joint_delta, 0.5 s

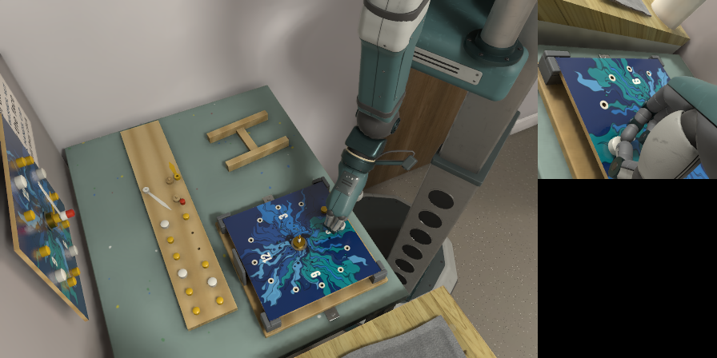R joints -90 65 128 -50 0, 44 393 49, 0 0 -100, 0 100 0, 0, tips 17 37 106, 19 53 108, 7 44 74. Torso joints 868. Base. Camera -119 861 840, 35 -48 -80, -81 -59 -1

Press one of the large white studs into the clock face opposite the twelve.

R501529477494498501t500502499i500498500m500500500 B500500500
